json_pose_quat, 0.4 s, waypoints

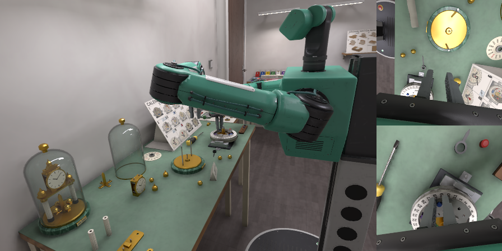R 490 -231 920, 0 1 -100, -76 -65 0, 13. L 516 41 1074, -1 0 -100, 100 1 -1, 24. Base. Camera 109 935 1383, 42 -84 -34, -90 -42 -7
{"right": {"position": [0.490, -0.231, 0.920], "rotation": [0.003, -0.907, 0.421, 0.003], "gripper": 0.013}, "left": {"position": [0.516, 0.041, 1.074], "rotation": [0.001, -0.704, -0.710, 0.003], "gripper": 0.024}, "base": [0.000, 0.000, 0.000]}

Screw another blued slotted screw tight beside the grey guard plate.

{"right": {"position": [0.486, -0.223, 0.919], "rotation": [0.001, -0.907, 0.421, 0.003], "gripper": 0.012}, "left": {"position": [0.516, 0.039, 1.075], "rotation": [0.001, -0.704, -0.710, 0.002]}, "base": [0.000, 0.000, -0.002]}
